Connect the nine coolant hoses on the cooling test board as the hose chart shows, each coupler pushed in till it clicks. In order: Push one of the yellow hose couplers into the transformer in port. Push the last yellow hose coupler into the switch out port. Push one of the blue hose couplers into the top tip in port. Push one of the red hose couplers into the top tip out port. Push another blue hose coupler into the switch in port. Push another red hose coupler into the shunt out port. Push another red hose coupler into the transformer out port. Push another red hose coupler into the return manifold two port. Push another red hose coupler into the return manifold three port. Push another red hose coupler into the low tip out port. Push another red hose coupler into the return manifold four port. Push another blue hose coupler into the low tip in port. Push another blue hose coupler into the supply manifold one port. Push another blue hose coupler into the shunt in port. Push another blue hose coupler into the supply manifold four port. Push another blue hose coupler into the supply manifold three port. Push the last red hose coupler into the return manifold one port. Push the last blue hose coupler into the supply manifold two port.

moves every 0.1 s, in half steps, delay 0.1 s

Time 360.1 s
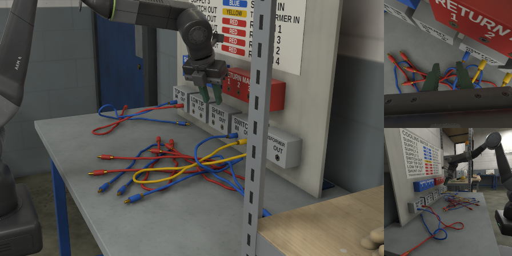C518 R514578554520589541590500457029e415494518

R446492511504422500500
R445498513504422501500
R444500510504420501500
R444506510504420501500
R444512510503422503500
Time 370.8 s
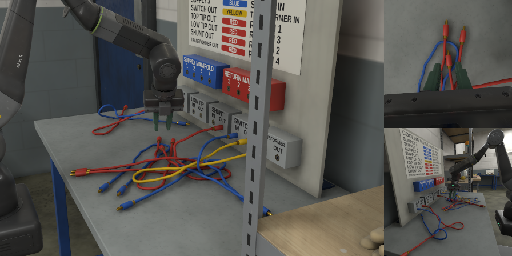C518 R478606569491591540598500520025e412494524

R493518501
hold
hold
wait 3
R501498498
hold
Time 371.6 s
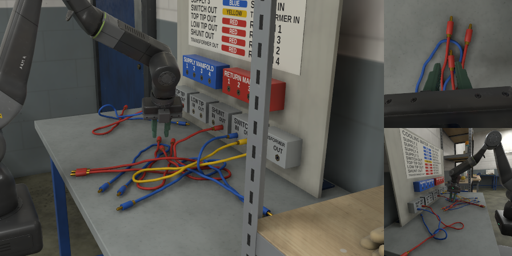C518 R477610569490591539597500523025e414495526

R500500500
hold
hold
R504500489506502500500
R512502481510504502500
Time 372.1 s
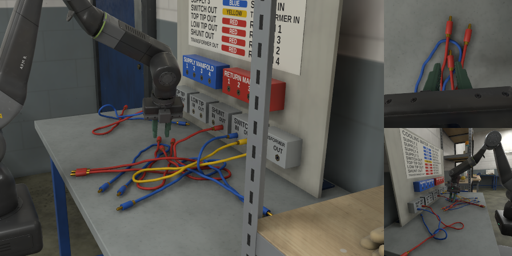C518 R477610569490591540597500523025e415496526

R509512488
R503522499
R497516501
hold
hold
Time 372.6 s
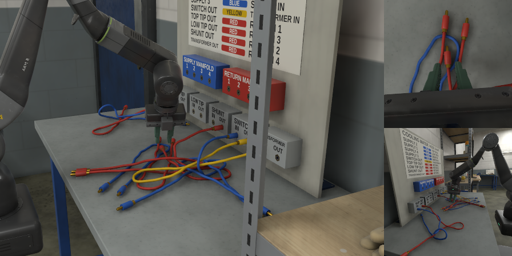C518 R479614567490589544598500522025e418497526

hold
R488512482
R478526468500502500500
R482534474
R490534487
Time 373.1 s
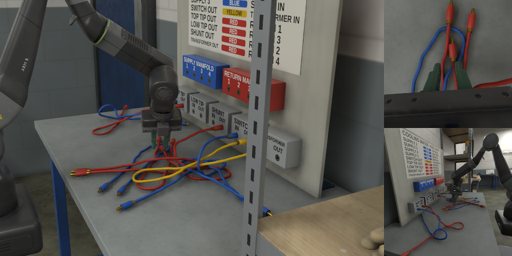C518 R476618563491589544598500521025e418497525

R496522494
R496510494
R488508482
R478508468499500502500
R472506457
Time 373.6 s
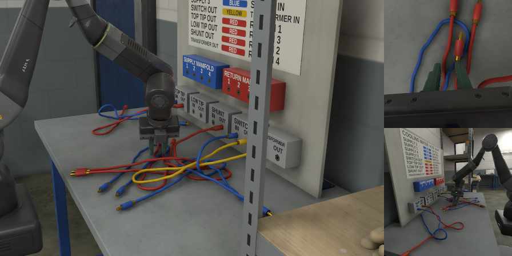C518 R475621560491589545598499521026e420498524

R472506452
R472506452
R472506452
R473506455
R476502463
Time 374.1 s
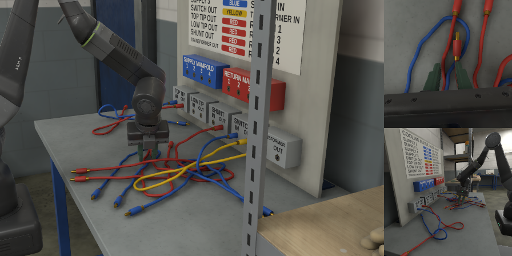C518 R468621548491589545598499521026e416495518

R485486483497494503500
R493468506497486501500
R500470528497474501500
R502480538499468502500
R502492527500478500500
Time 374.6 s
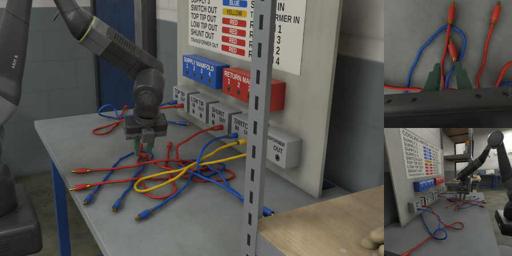C518 R466616549484589542594500535025e413493517

hold
hold
hold
R521506506500496500500
R543516511500492500500
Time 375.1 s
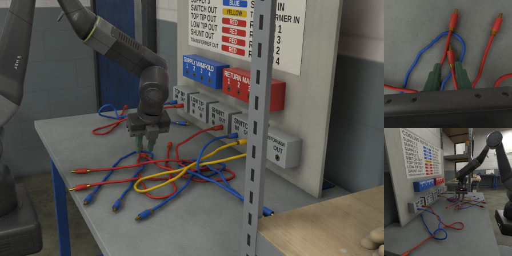C518 R467615551482589541591500541025e414494519

R536528508500492500500
R516534502
R504522500
R503512503
R508512518
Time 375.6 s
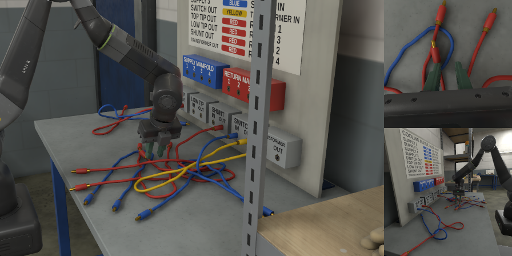C518 R473620552479589540589501545026e423499522

R513512537
R515512549501500498500
R513508548
R502492533501504496500
R488474519501510496500
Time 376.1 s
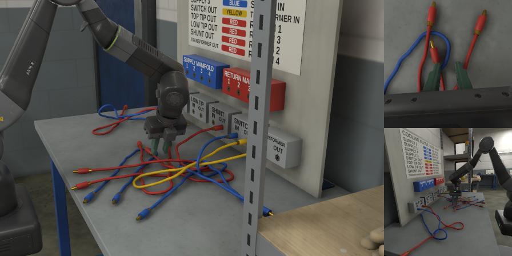C518 R477620561478589539589502545026e425501526

R473472513503520499500
R467478513503526499500
R475488509501516498500
R490496503
hold
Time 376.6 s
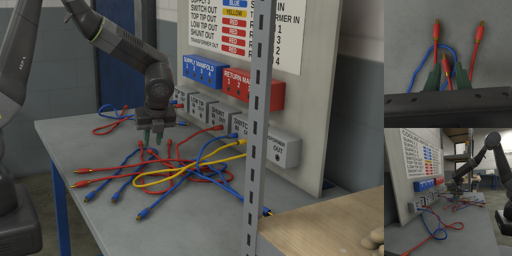C518 R471615564486589543595500532025e416496525

hold
R488480491500490500500
R474460479500476500500
R457446461500458500500
R445442450498444499500
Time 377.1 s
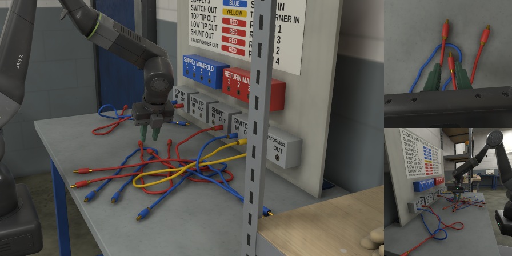C518 R467610561480589540590500544025e413494523

R435454442498434499500
R430470438498428499500
R431486436498426499500
R428496437498426499500
R428506437498426499500
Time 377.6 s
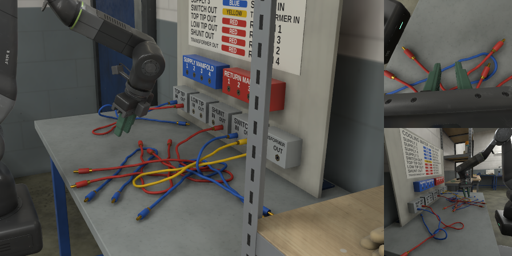C518 R450601545462590520545500589025e402489518

R430518438498428499500
R435538442498432499500
R443554449500442500500
R459554467500462500500
R477544482498484499500
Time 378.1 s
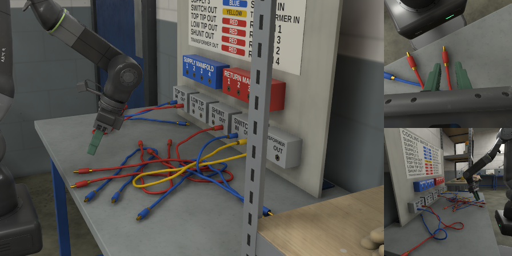C518 R432610530458591494485500599025e396488517

R490524494500496500500
hold
R500500500
hold
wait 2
R492512499
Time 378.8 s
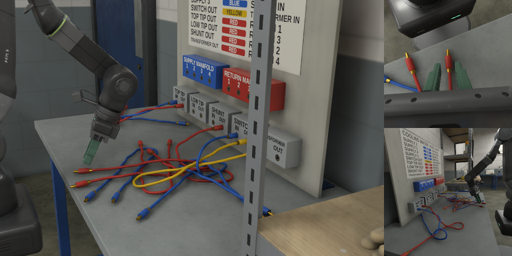C518 R430615528458591492481500598025e399489519

R485526500500498500500
R487530499
R492528499
R494522500
R496512500
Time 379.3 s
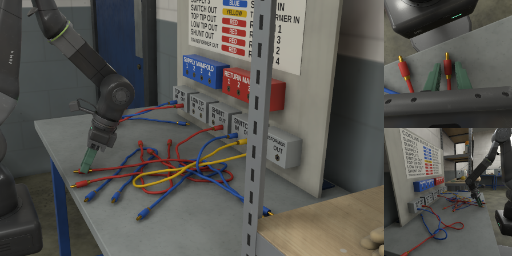C518 R428621528458590492481500598025e403490522

R498504499
hold
hold
R498500499500500500475
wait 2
R500498500
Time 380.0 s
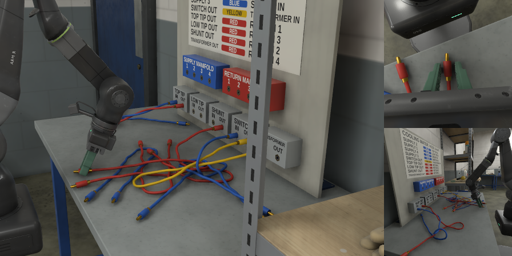C518 R427623528458590492481500598021e404491523

hold
hold
R505488498500504500500
R514468497500508500500
R537458493500524500500
R568460486499548502500
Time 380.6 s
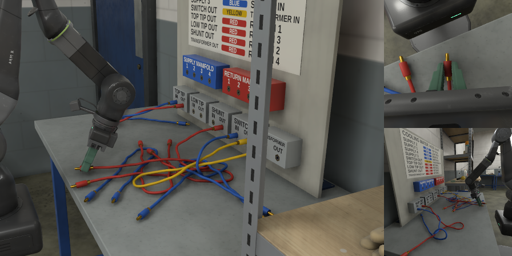C518 R429619528458590493484500599013e402490521

R591468478499566502500
R596478476500572500500
R596484476500574500500
R595486478500574500500
R595488478500574500500
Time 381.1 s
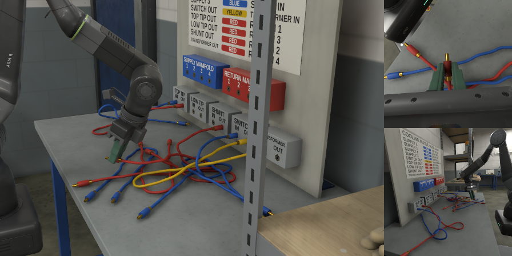C518 R453611522461590519543500590013e411492513

R596488476498574499500
R596486476498574499500
R593486477501574498500
R593486477501574498500
R595486478501574498500
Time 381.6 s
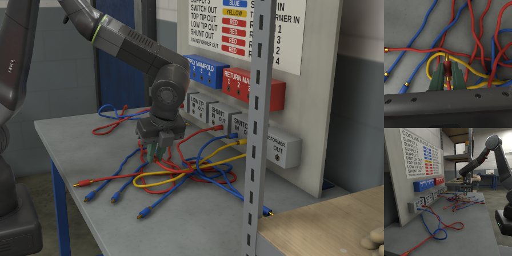C518 R480608516482590540592501540013e419495505

R595486478501574498500
R593486477498574499500
R593486477498574499500
R596486476501576498500
R596486476501576498500
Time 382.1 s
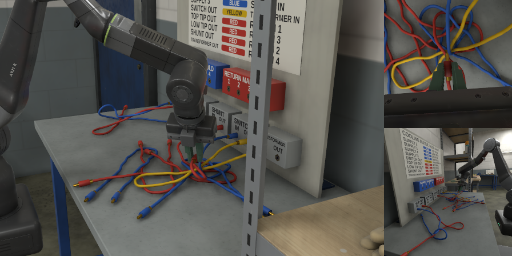C518 R506604509512590541595501470013e424498502

R597486478498574499500
R600492486498570499500
R603500496499562497500
R590508506499544497500
R562512516499520497500
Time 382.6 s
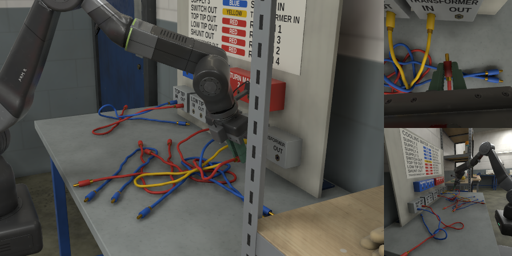C518 R535602504536590524555501416013e434504504

R535510516499506497500
R512504509
R501498503500500500500
hold
R497500501
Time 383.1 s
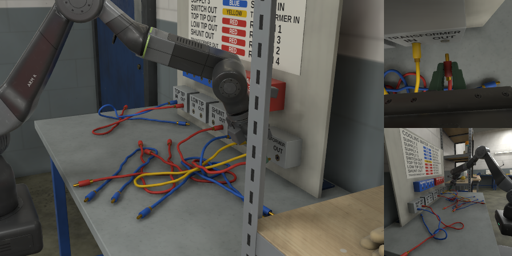C518 R545604506539590520546500411013e440508507

hold
hold
R495498502
hold
R497498503
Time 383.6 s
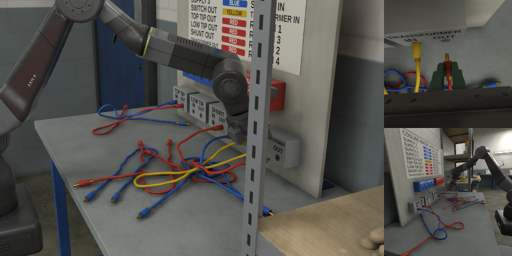C518 R544604506538590520547500412013e440508507

hold
hold
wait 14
R509500506
R519500512
R521500513
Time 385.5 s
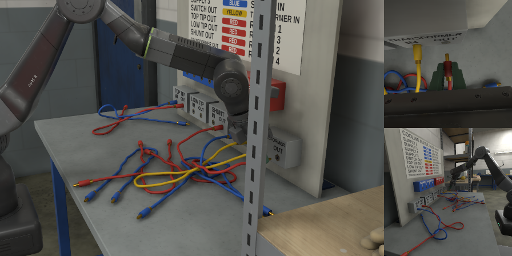C518 R546605507538590520547500412013e441509507

R520496510
R521496513
R526498515501500498500
R528498516501500496500
R528498516503500493500
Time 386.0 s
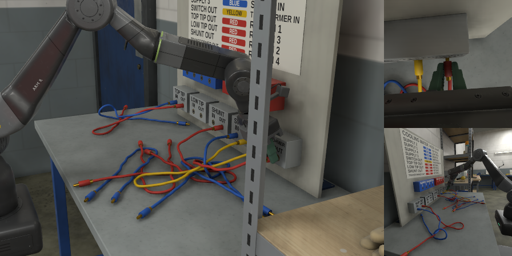C518 R552605510537590521547501412013e445513509

R514498508500500494500
R496498499499500497500
R494498498
hold
hold
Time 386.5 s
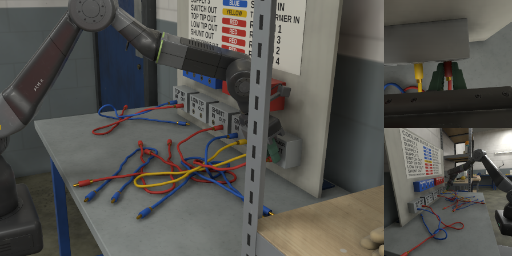C518 R553605511539590521547500412014e446513509

hold
hold
R496498500500500500522
hold
hold
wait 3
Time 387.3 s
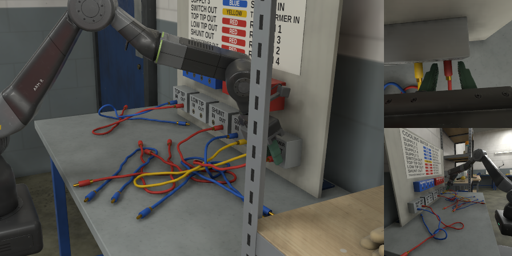C518 R552605511539590521547500412036e445513509

R490486498
R478466496500496500500
R451456500499482502500
R414462511497460501500
R393474526497442501500
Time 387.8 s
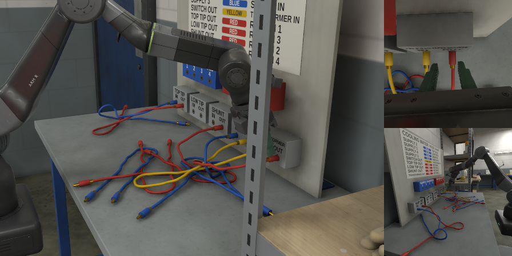C518 R545598511536590524556500417036e440509508

R387488541499430502500
R395498553499424504500
R404500558497424503500
R412500564497422501500
R417498568497422501500
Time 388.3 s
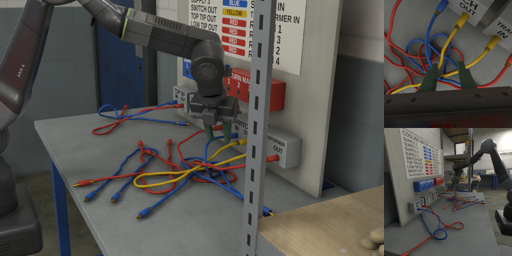C518 R517596524513591539595500470036e427500508

R420498567497422501500
R420498567497422501500
R420502567497422501500
R420506567497422501500
R418514566498424499500
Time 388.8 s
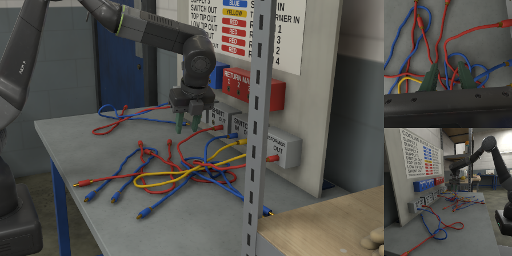C518 R495597542483592535590500544036e423498516

R417524564498424499500
R416540559498426499500
R420558554499432497500
R435562543501450498500
R459554527500472500500
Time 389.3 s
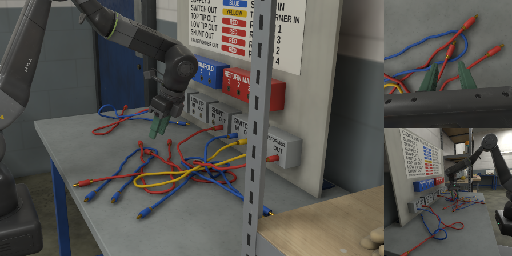C518 R473608559467593515542500591036e420498528

R482538512500488500500
R494516504
hold
hold
hold
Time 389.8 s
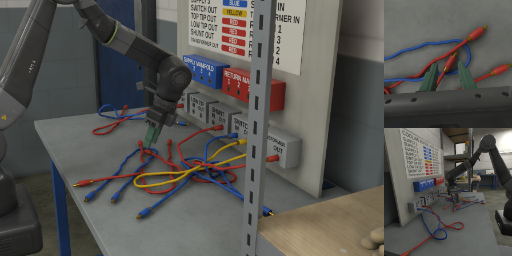C518 R469615562466593512534500594036e421500533

hold
hold
R501498498
hold
R499498497
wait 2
R495510502507502516500
R490522504512502530500
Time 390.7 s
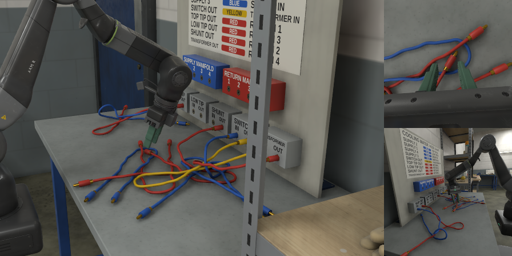C518 R470615561466593512534500594036e421500532

R493530506509502525500
R493530506504502512500
R492522503
R495512502
hold
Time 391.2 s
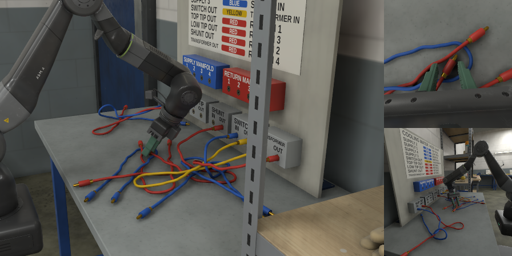C518 R468622563451585518536500593036e431507535

hold
hold
R498500499502500501465
hold
R500498500500500500500
hold
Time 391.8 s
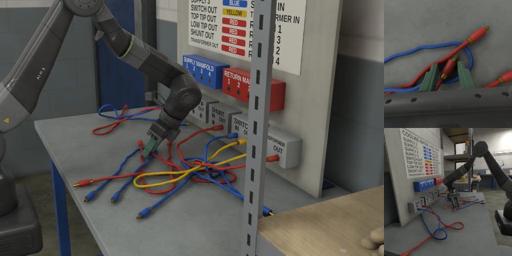C518 R468623563451585519536500593025e432508535

hold
hold
R501486498
R503464497500502500500
R509436495500508500500
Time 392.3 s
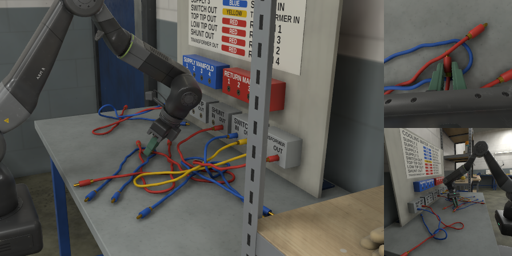C518 R468621563451585519536500593014e431507535

R516412493500516500500
R519396490502522501500
R519390490501528503500
R521390491501532503500
R523390490501534503500
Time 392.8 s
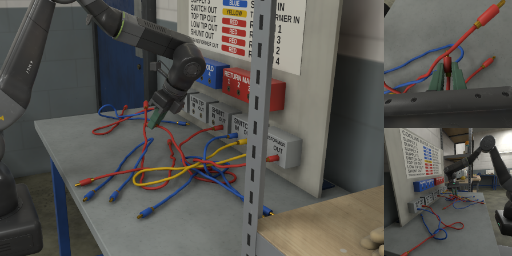C518 R472597561454585527551500586014e421499526

R529398488503544503500
R537412482503558503500
R543434478503568503500
R545458479504572501500
R547476480504574500500
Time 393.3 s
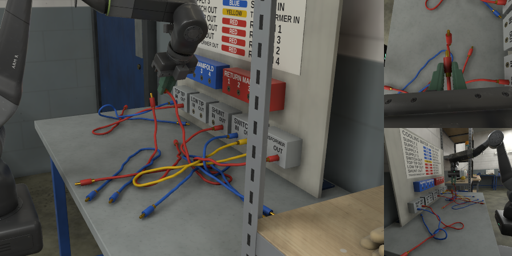C518 R482572557471583548586501551014e411493516

R547488480504574500500
R547496480504574500500
R547498480504574500500
R546498477503572499500
R546498477503572497500
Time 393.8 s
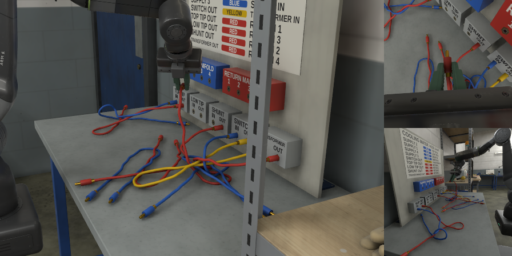C518 R496569551510580559598501483013e402489511

R547500480503574497500
R547500480501574496500
R553504485500570496500
R566512496500564496500
R567516510501546496500
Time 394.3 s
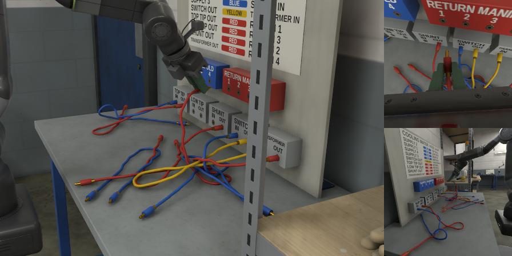C518 R510569545548578541564501424013e396487511

R557518518501522498500
R535514516
hold
R499498502
hold
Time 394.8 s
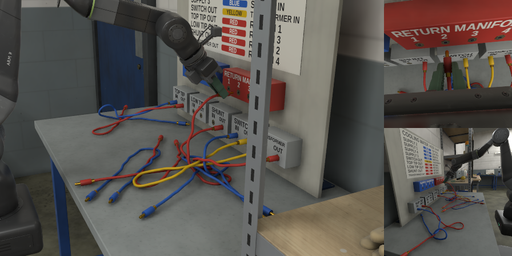C518 R522573548556577530546501411013e405490516

hold
R507500505501500496500
R515500510502500494500
R516500513
R517498511
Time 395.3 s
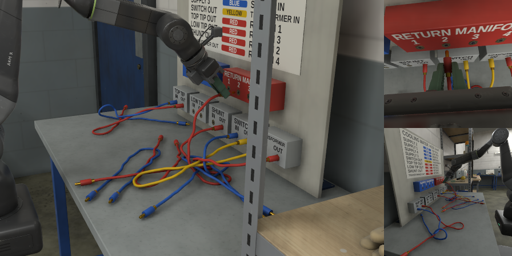C518 R524573549558575531547500411013e407491517

R522498511
R525498512501500498500
R538498519502500494500
R546496525504502491500
R532496517503502493500
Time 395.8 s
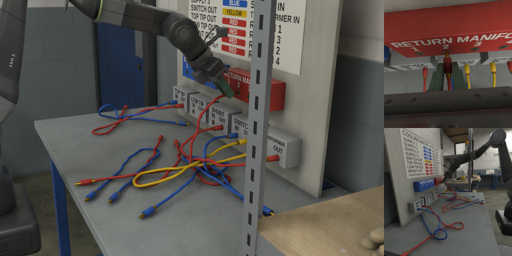C518 R527574551557577531547500412015e411493519

R501496503501500498500
R494492498
hold
hold
hold
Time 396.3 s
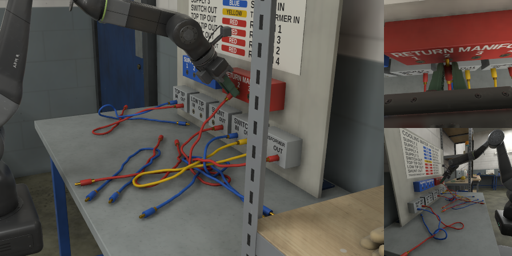C518 R530573553558575531547500412013e412493519

hold
hold
R494498498
hold
R496498499
hold
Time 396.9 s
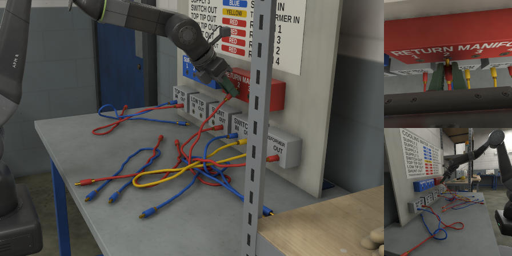C518 R530573552558575531547500412013e411493519

hold
hold
R480498490
R466498482
R474496485
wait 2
